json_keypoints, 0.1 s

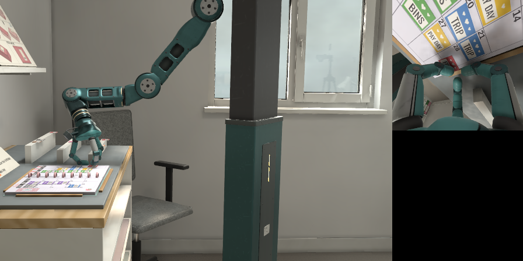R 348 298 883, -14 -9 -99, 91 -41 -9, 17, tips 0 -17 137, 14 8 136, -14 8 136. Base. Camera -799 1478 1205, 52 -84 -12, -85 -53 2
{"arm": {"points": [365.1, 308.8, 1001.1, 331.8, 306.0, 884.4, 365.0, 290.9, 881.0], "thumb": [0.0, -16.8, 136.7], "index": [14.5, 8.3, 136.4], "middle": [-14.1, 8.2, 136.2]}, "base": [0.0, 0.0, 0.000]}

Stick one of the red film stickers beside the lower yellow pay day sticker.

{"arm": {"points": [363.9, 308.2, 999.0, 330.9, 305.7, 882.2, 364.4, 290.4, 878.9], "thumb": [0.0, -17.3, 136.4], "index": [14.3, 8.4, 136.5], "middle": [-14.4, 8.3, 136.3]}}
